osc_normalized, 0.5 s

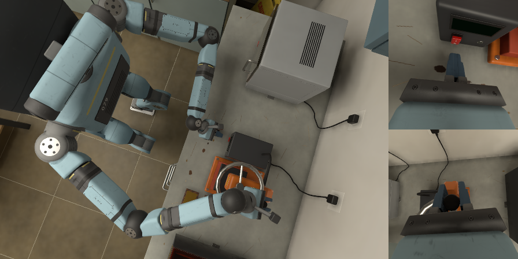R 844 -226 369, 77 9 -63, 11 -99 0, 24. L 633 -3 52, 79 -1 -62, -1 -100 0, 0. Camera 547 -160 1207, -3 12 -99, 95 33 1

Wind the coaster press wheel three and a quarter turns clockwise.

[-0.625, -0.300, -0.001, 0.000, 0.000, 0.000, 0.59, 0.000, -0.001, 0.000, 0.000, 0.000, 0.000, 1.00]
